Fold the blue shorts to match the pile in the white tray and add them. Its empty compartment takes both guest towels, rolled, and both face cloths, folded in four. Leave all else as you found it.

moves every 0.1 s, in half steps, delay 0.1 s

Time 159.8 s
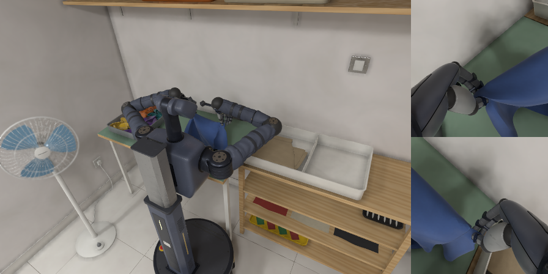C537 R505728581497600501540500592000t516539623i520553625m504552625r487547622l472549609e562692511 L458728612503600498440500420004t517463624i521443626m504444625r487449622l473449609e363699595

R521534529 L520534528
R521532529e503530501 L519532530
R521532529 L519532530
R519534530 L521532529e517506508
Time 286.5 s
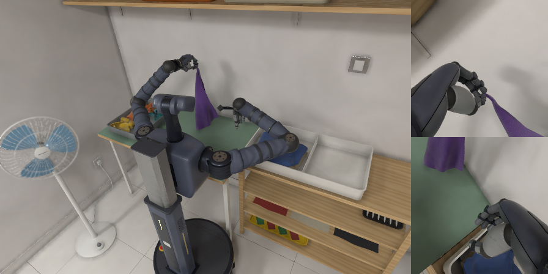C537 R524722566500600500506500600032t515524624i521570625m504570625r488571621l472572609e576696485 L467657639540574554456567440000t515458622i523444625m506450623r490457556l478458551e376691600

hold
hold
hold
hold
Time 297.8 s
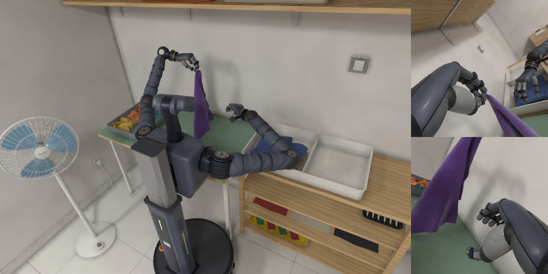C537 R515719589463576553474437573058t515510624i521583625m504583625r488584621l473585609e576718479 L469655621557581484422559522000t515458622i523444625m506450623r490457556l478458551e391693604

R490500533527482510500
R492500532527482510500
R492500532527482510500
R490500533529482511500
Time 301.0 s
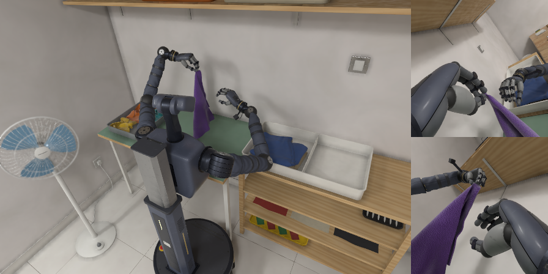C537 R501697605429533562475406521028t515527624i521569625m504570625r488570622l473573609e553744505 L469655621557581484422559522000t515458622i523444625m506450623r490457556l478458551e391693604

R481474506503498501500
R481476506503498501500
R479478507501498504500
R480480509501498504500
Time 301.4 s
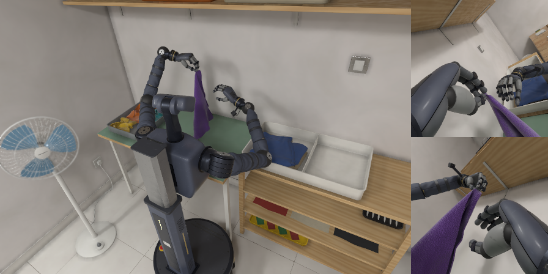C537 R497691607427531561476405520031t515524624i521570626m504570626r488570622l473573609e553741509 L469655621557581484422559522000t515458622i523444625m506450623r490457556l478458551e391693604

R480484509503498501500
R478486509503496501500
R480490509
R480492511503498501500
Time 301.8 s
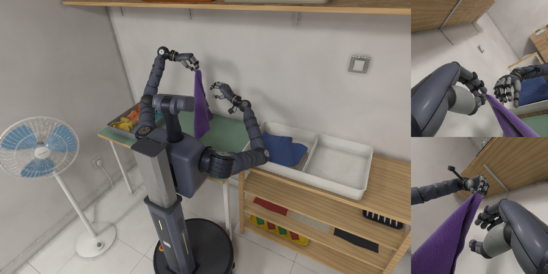C537 R491687609425529559477404518031t515524624i521570626m504570626r488570622l473573609e549739514 L469655621557581484422559522000t515458622i523444625m506450623r490457556l478458551e390693604

R479496513503498501500
R477498514501498502500
R478498516
R474500517e486494515
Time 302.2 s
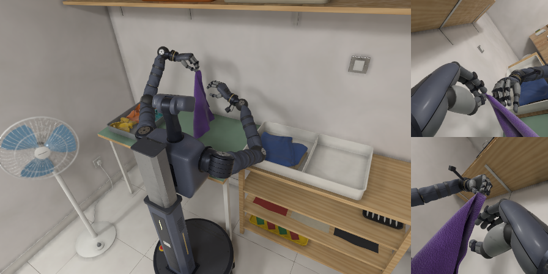C537 R487687612424528559478404517031t515524624i521570626m504570626r488570622l473573609e546739517 L469655621557581484422559522000t515458622i523444625m506450623r490457556l478458551e390693604

R473500520e485492518
R473500520e481494519
R473502520e480496517
R473504520e478498518
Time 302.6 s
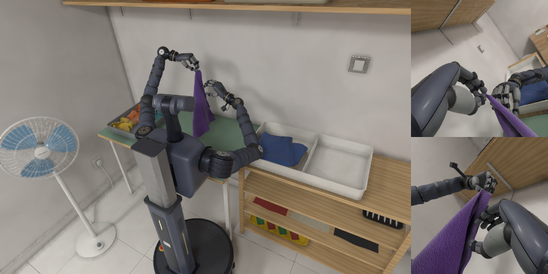C537 R482687616424528558478404517031t515524624i521570626m504570626r488570622l473573609e543738521 L469655621557581484422559522000t515458622i523444625m506450623r490457556l478458551e390693604

R472504518e478500516
R474504517e480498515
R479504513e485498511
R486504509e488500508
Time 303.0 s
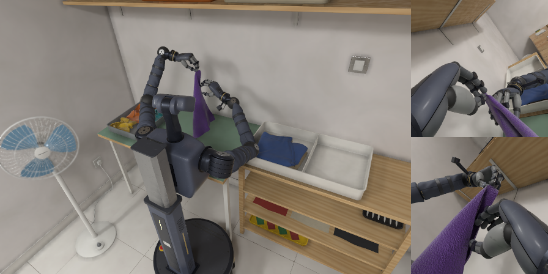C537 R476688620424528558478404517031t515524624i521570626m504570626r488570622l473573609e538737524 L469655621557581484422559522000t515458622i523444625m506450623r490457556l478458551e390693604

R495502504e494500502
Re498500501
R500500500
hold
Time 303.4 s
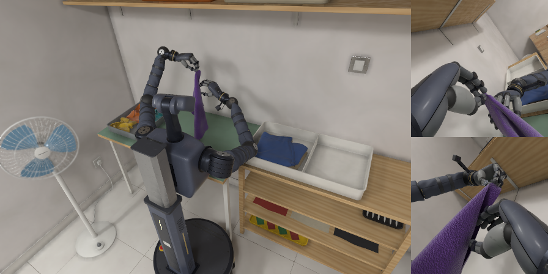C537 R475689621424528559478404517031t515524624i521570626m504570626r488570622l473573609e537737525 L469655621557581484422559522000t515458622i523444625m506450623r490457556l478458551e390693604

hold
hold
hold
hold
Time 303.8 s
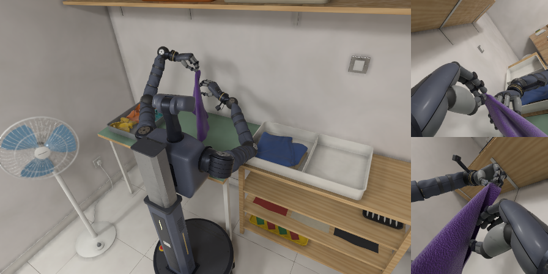C537 R474688621424528559478404517031t515524624i521570626m504570626r488570622l473573609e536737525 L469655621557581484422559522000t515458622i523444625m506450623r490457556l478458551e390693604

hold
hold
hold
hold
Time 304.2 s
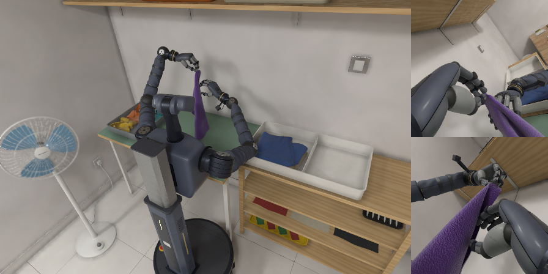C537 R474688621424528559478404517031t515524624i521570626m504570626r488570622l473573609e536737525 L469655621557581484422559522000t515458622i523444625m506450623r490457556l478458551e390693604

hold
hold
hold
hold
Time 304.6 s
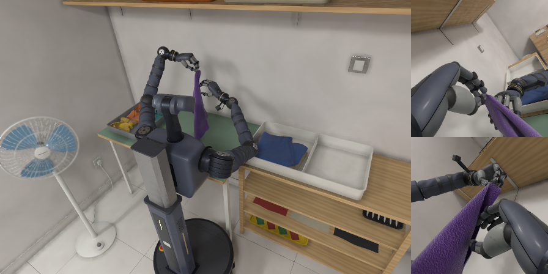C537 R474688621424528559478404517031t515524624i521570626m504570626r488570622l473573609e536737525 L469655621557581484422559522000t515458622i523444625m506450623r490457556l478458551e390693604

hold
hold
hold
hold
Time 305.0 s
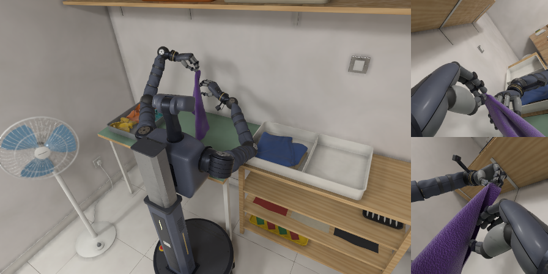C537 R474688621424528559478404517031t515524624i521570626m504570626r488570622l473573609e537737525 L469655621557581484422559522000t515458622i523444625m506450623r490457556l478458551e390693604

hold
hold
hold
hold
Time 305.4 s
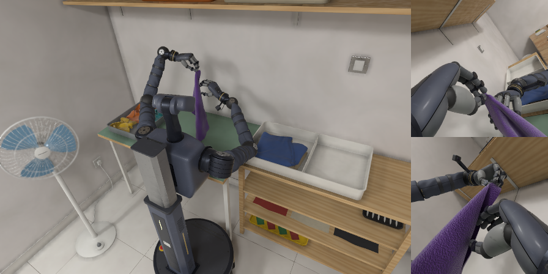C537 R474688621424528559478404517031t515524624i521570626m504570626r488570622l473573609e537737525 L469655621557581484422559522000t515458622i523444625m506450623r490457556l478458551e390693604

hold
hold
hold
hold
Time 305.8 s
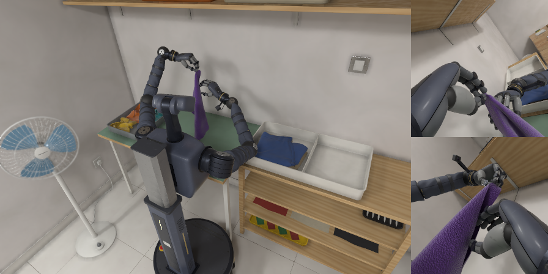C537 R474688621424528559478404517031t515524624i521570626m504570626r488570622l473573609e537737525 L469655621557581484422559522000t515458622i523444625m506450623r490457556l478458551e390693604

hold
hold
hold
hold
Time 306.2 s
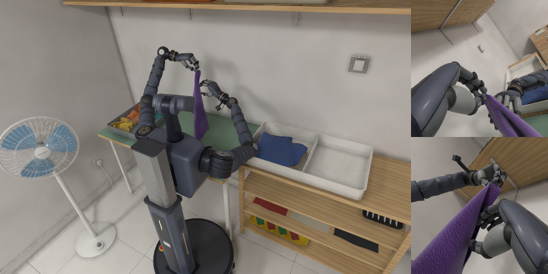C537 R474688621424528559478404517031t515524624i521570626m504570626r488570622l473573609e536737525 L469655621557581484422559522000t515458622i523444625m506450623r490457556l478458551e390693604

hold
hold
hold
hold
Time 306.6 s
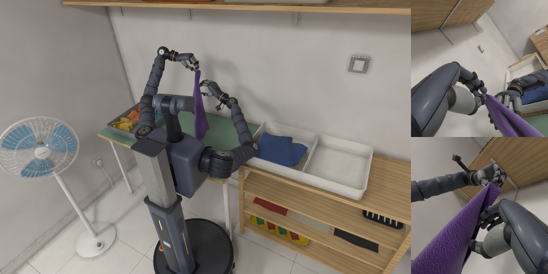C537 R474688621424528559478404517031t515524624i521570626m504570626r488570622l473573609e536737525 L469655621557581484422559522000t515458622i523444625m506450623r490457556l478458551e390693604

hold
hold
hold
hold
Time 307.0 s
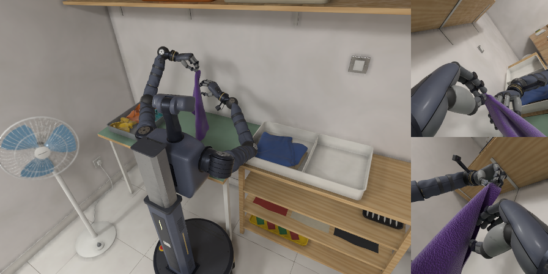C537 R474688621424528559478404517031t515524624i521570626m504570626r488570622l473573609e536737525 L469655621557581484422559522000t515458622i523444625m506450623r490457556l478458551e390693604

hold
hold
hold
hold
hold
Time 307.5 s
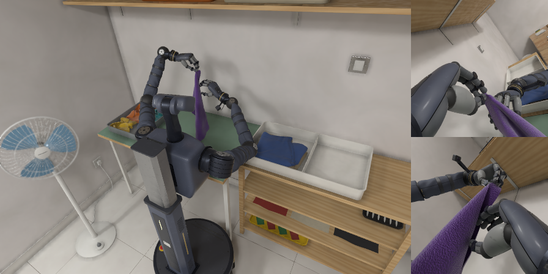C537 R474688621424528559478404517031t515524624i521570626m504570626r488570622l473573609e536737525 L469655621557581484422559522000t515458622i523444625m506450623r490457556l478458551e390693604

hold
hold
hold
hold
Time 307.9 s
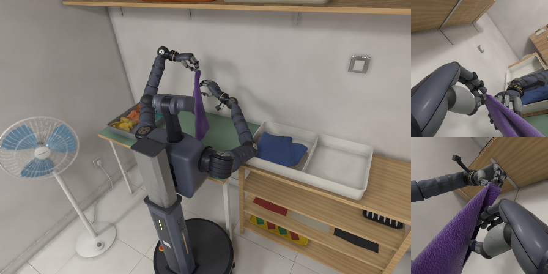C537 R474688621424528559478404517031t515524624i521570626m504570626r488570622l473573609e536737525 L469655621557581484422559522000t515458622i523444625m506450623r490457556l478458551e390693604

hold
hold
hold
hold
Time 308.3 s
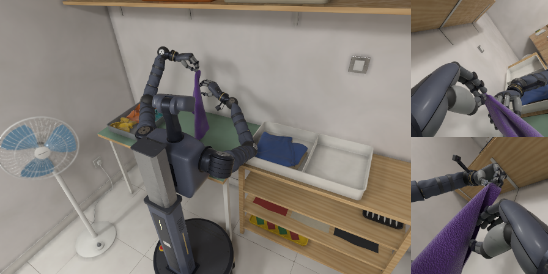C537 R474688621424528559478404517031t515524624i521570626m504570626r488570622l473573609e536737525 L469655621557581484422559522000t515458622i523444625m506450623r490457556l478458551e390693604

hold
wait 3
R509500495
R518500490498500501500
R528502484496502501500
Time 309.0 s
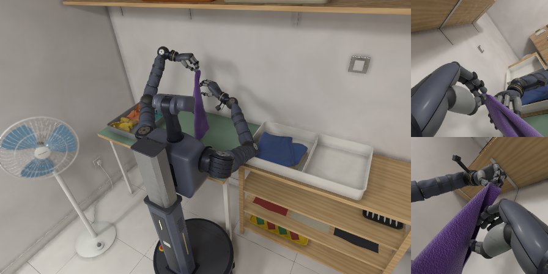C537 R475688621424528559478404517031t515524624i521570626m504570626r488570622l473573609e537737525 L469655621557581484422559522000t515458622i523444625m506450623r490457556l478458551e390693604

R535502480496502499500
R535502480496502499500e537494477
R534500482496500499500
R530500484494500500500
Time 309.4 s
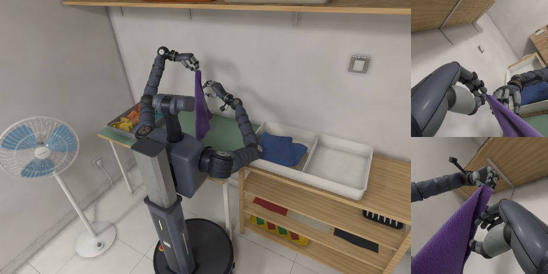C537 R482689617425530559478405520031t515524624i521570626m504570626r488570622l473573609e543737520 L469655621557581484422559522000t515458622i523444625m506450623r490457556l478458551e390693604

R525502487494502500500
R520502489492504501500
R516500492489504506500
R515498495481506513500
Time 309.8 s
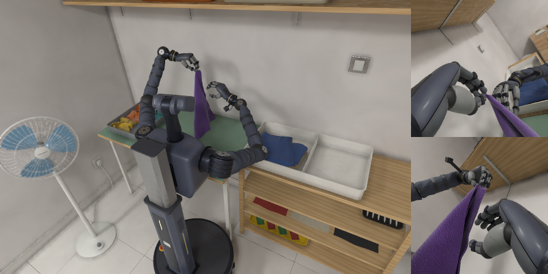C537 R488689614426533558479406526031t515524624i521570626m504570626r488570622l473573609e549736516 L469655621557581484422559522000t515458622i523444625m506450623r490457556l478458551e390693604

R511500496474508517500
R509500495473510520500
R509500495473510520500
R509500497471510520500
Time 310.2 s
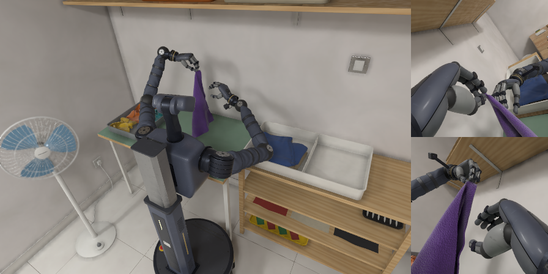C537 R490689613425534557491410542031t515524624i521570626m504570626r488570622l473573609e556731512 L469655621557581484422559522000t515458622i523444625m506450623r490457556l478458551e390693604

R509500497472510522500
R509500497473510521500
R508500497473510520500
R508498497471510520500
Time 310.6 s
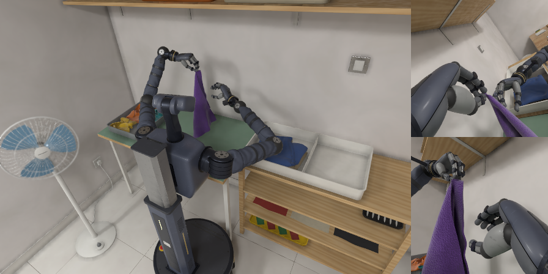C537 R492690613424533555511422562031t515524624i521570626m504570626r488570622l473573609e567708505 L469655621557581484422559522000t515458622i523444625m506450623r490457556l478458551e390693604

R509500497471510520500
R510502499471510520500
R508500499471510520500
R506500498470510518500
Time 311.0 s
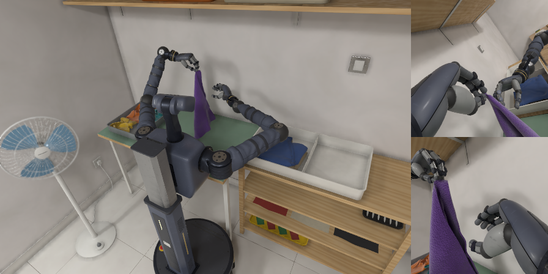C537 R494690612423532554526438574031t515524624i521570626m504570626r488570622l473573609e568692502 L469655621557581484422559522000t515458622i523444625m506450623r490457556l478458551e390693604

R504500499470512518500e480412490
R502500499471512520500e474414492
R502500499473510520500e468418494
R504500499473510520500
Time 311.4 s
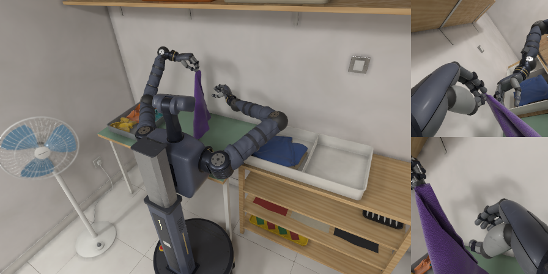C537 R495690612422532554540460582031t515524624i521570626m504570626r488570622l473573609e565674500 L469655621557581484422559522000t515458622i523444625m506450623r490457556l478458551e390693604

R503500501471510520500
R503500501471510520500
R502498499472510518500
R502500499477508514500
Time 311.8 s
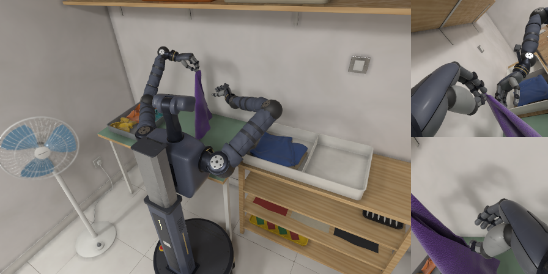C537 R496690612421531553551485585031t515524624i521570626m504570626r488570622l473573609e556657499 L469655621557581484422559522000t515458622i523444625m506450623r490457556l478458551e390693604

R501500502484506509500
R501500502
hold
R499500498500500500500
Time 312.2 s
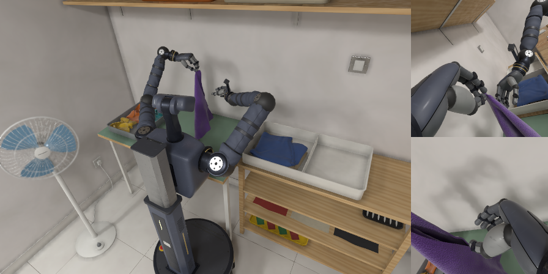C537 R496690612421531553556499583031t515524624i521570626m504570626r488570622l473573609e549649498 L469655621557581484422559522000t515458622i523444625m506450623r490457556l478458551e390693604

hold
hold
hold
hold
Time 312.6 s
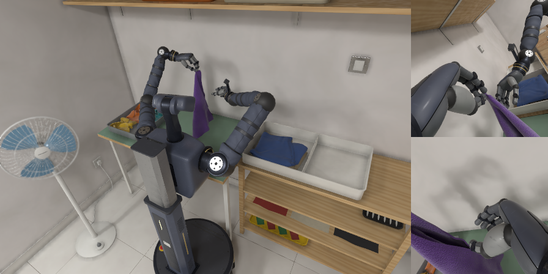C537 R496690612421531553556500583031t515524624i521570626m504570626r488570622l473573609e549649498 L469655621557581484422559522000t515458622i523444625m506450623r490457556l478458551e390693604

hold
hold
hold
hold
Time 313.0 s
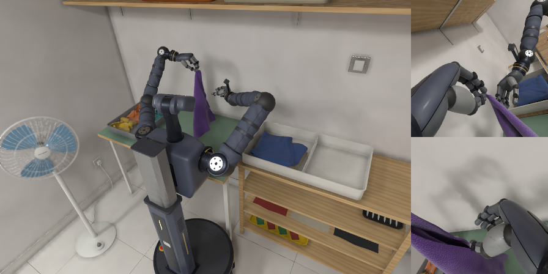C537 R496690612421531553556499583031t515524624i521570626m504570626r488570622l473573609e549649498 L469655621557581484422559522000t515458622i523444625m506450623r490457556l478458551e390693604

hold
hold
hold
hold
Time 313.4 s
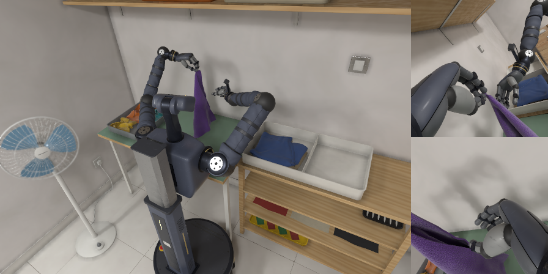C537 R496690612421531553556499583031t515524624i521570626m504570626r488570622l473573609e549649498 L469655621557581484422559522000t515458622i523444625m506450623r490457556l478458551e390693604

hold
hold
hold
hold
